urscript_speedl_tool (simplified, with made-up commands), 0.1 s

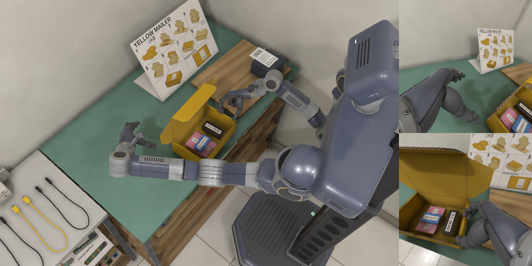R 118 1166 825, -33 81 -48, -75 9 66, 50, tips 15 14 125, 24 80 125, 6 79 125, -10 40 66, -22 39 59. L -209 1103 683, 52 72 47, 62 6 -78, 96, tips 15 12 123, 21 -105 124, 4 -106 125, -12 -107 121, -28 -104 102. Base. Camera 2039, 0 85 53, 100 0 0

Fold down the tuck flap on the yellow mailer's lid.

right: speedl(in_tool([0.006, -0.008, 0.003, -0.05, -0.01, -0.05]), a=5)
right: rq_move(101)
right: set_thumb([0.000, 0.000, 0.000])
right: set_index([0.000, 0.000, 0.000])
right: set_middle([0.000, 0.000, 0.000])
right: set_ring([0.000, 0.000, 0.000])
right: set_little([0.000, 0.000, 0.000])
left: speedl(in_tool([0.075, -0.008, 0.108, -0.19, 0.07, -0.19]), a=5)
left: rq_move(26)
left: set_thumb([0.000, -0.057, 0.006])
left: set_index([0.000, 0.029, 0.005])
left: set_middle([0.000, 0.025, 0.000])
left: set_ring([0.000, 0.030, 0.000])
left: set_little([-0.001, 0.017, 0.008])
set_base([0.000, 0.000, 0.00])
